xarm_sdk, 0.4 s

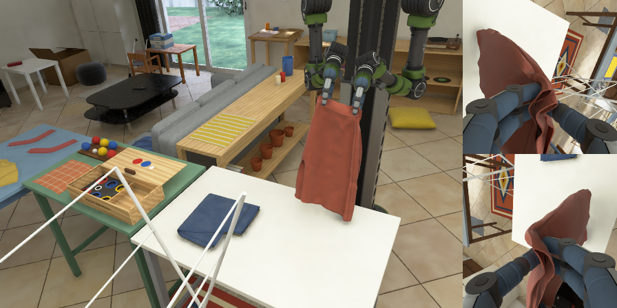R 509 -13 1283, 58 2 -82, -79 -21 -57, 0, tips 0 -5 145, 12 10 148, -12 11 148. L 508 107 1260, 63 2 -77, 76 18 63, 0, tips 0 7 145, 12 -8 147, -12 -7 148. Base. Camera 1749 406 1852, -69 -50 -52, -54 84 -9
right.set_servo_cartesian([508.7, -12.6, 1282.6, -145.0, -5.9, -79.3])
right.set_gripper_position(0)
right.move_thumb(0.0, -5.1, 145.3)
right.move_index(11.5, 10.0, 147.8)
right.move_middle(-11.5, 10.6, 147.6)
left.set_servo_cartesian([508.3, 107.5, 1260.2, 141.0, 5.6, 98.8])
left.set_gripper_position(0)
left.move_thumb(0.0, 7.4, 144.8)
left.move_index(11.5, -7.5, 146.8)
left.move_middle(-11.5, -6.6, 147.6)
base.move(0.0, 0.0, 0.0)

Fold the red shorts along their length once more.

right.set_servo_cartesian([510.1, -13.7, 1282.3, -145.1, -5.9, -79.3])
right.move_thumb(0.0, 25.8, 124.8)
right.move_index(11.5, -17.0, 133.3)
right.move_middle(-11.5, -15.4, 133.7)
left.set_servo_cartesian([510.2, 107.4, 1260.0, 141.0, 5.6, 99.0])
left.move_thumb(0.0, -22.0, 125.9)
left.move_index(11.5, 16.8, 133.5)
left.move_middle(-11.5, 20.0, 132.4)
base.move(-92.6, 0.8, -0.1)
